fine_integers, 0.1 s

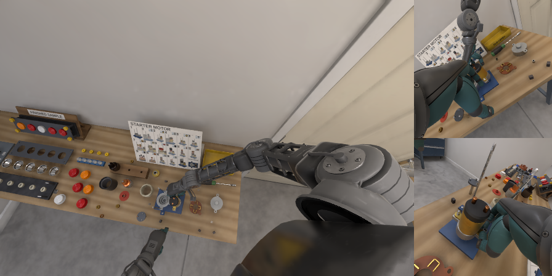R 392 -4 67, -11 13 -99, 71 70 2, 1, tips 18 35 106, 19 56 108, 7 45 62, -10 42 56. L 280 160 173, 0 0 -100, -46 89 0, 36, tips 15 -12 124, 16 -82 126, 6 -43 74, -10 -40 66. Base. Camera 200 -46 1027, 28 -32 -90, -75 -66 0
39185,-424,6652,-11472,-27619,-1198,54,1795,3459,10589,1864,5566,10760,664,4460,6241,-992,4248,5595,28002,15960,17272,7483,-30505,56,3596,1535,-1171,12446,1558,-8203,12556,625,-4331,7388,-978,-4020,6601,0,0,0

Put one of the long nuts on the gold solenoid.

39188,-421,6644,-11481,-27606,-1179,412,1794,3145,10605,1828,5874,10780,665,4463,6233,-990,4251,5587,28012,15966,17280,7483,-30506,55,3604,1542,-1187,12447,1555,-8198,12558,627,-4346,7358,-977,-4020,6610,-3,-11,0
